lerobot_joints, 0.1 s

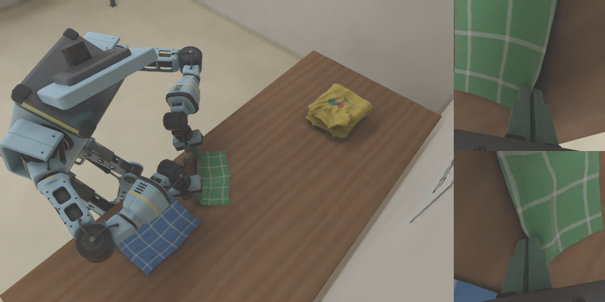R joints 107 43 -79 113 62 -79 -33, 550 -151 802, 36 14 -92, 90 19 38, 2. L joints 120 21 -97 112 -117 86 17, 499 45 800, 37 3 -93, -90 -23 -36, 2. Torso joints 314. Base. Camera 740 -746 1903, -9 60 -79, 98 20 4
{"right_j1.pos": 106.7, "right_j2.pos": 42.6, "right_j3.pos": -79.4, "right_j4.pos": 112.7, "right_j5.pos": 61.8, "right_j6.pos": -78.5, "right_j7.pos": -33.1, "right_grip.pos": 2, "left_j1.pos": 120.5, "left_j2.pos": 21.2, "left_j3.pos": -96.7, "left_j4.pos": 112.0, "left_j5.pos": -116.7, "left_j6.pos": 86.3, "left_j7.pos": 16.7, "left_grip.pos": 2, "t1.pos": 314.5, "forward.pos": 0.0, "left.pos": 0.0, "turn_left.pos": 0.0}

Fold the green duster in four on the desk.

{"right_j1.pos": 106.7, "right_j2.pos": 42.5, "right_j3.pos": -79.3, "right_j4.pos": 112.7, "right_j5.pos": 61.8, "right_j6.pos": -78.5, "right_j7.pos": -33.1, "right_grip.pos": 11, "left_j1.pos": 120.5, "left_j2.pos": 21.1, "left_j3.pos": -96.7, "left_j4.pos": 111.9, "left_j5.pos": -116.6, "left_j6.pos": 86.5, "left_j7.pos": 17.2, "left_grip.pos": 16, "t1.pos": 314.4, "forward.pos": 0.0, "left.pos": 0.0, "turn_left.pos": 0.0}
